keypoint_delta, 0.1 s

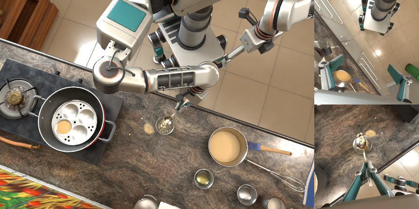R 94 978 177, -28 91 -29, -72 0 69, 8. L 314 778 341, 0 100 0, 90 0 43, 144. Camera 1068, -1 98 19, 100 1 0

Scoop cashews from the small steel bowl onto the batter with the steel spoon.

R502501500493498501500498495 L500500500500500500500500500
